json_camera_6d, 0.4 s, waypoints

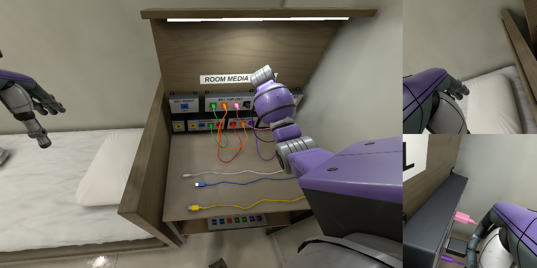R 342 -122 658, 8 48 87, 100 -1 -8, 0, tips 16 37 106, 19 53 108, 6 44 63, -10 43 56. L -321 -23 287, 0 70 72, 45 64 -62, 96, tips 15 12 123, 21 -106 124, 4 -106 125, -13 -107 122. Base. Head -27 46. Camera 1376, 0 -70 -72
{"right": {"position": [0.342, -0.122, 0.658], "rotation": [0.031, -0.875, 0.483, 0.997, -0.010, -0.081], "gripper": 0.000, "thumb": [0.016, 0.037, 0.106], "index": [0.019, 0.053, 0.108], "middle": [0.006, 0.044, 0.063], "ring": [-0.010, 0.043, 0.056]}, "left": {"position": [-0.321, -0.023, 0.287], "rotation": [0.893, -0.324, 0.312, 0.450, 0.641, -0.622], "gripper": 0.096, "thumb": [0.015, 0.012, 0.123], "index": [0.021, -0.106, 0.124], "middle": [0.004, -0.106, 0.125], "ring": [-0.013, -0.107, 0.122]}, "base": [0.000, 0.000, 0.000], "head": [-0.467, 0.799]}

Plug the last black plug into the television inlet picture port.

{"right": {"position": [0.342, -0.125, 0.661], "rotation": [0.018, -0.880, 0.475, 0.993, -0.040, -0.112], "gripper": 0.000, "thumb": [0.019, 0.048, 0.100], "index": [0.021, 0.043, 0.102], "middle": [0.006, 0.044, 0.063], "ring": [-0.010, 0.042, 0.056]}, "left": {"position": [-0.321, -0.025, 0.287], "rotation": [0.893, -0.323, 0.314, 0.451, 0.638, -0.624], "gripper": 0.096, "thumb": [0.015, 0.012, 0.123], "index": [0.021, -0.106, 0.124], "middle": [0.004, -0.106, 0.125], "ring": [-0.013, -0.107, 0.122]}, "base": [0.000, 0.000, 0.001], "head": [-0.467, 0.799]}
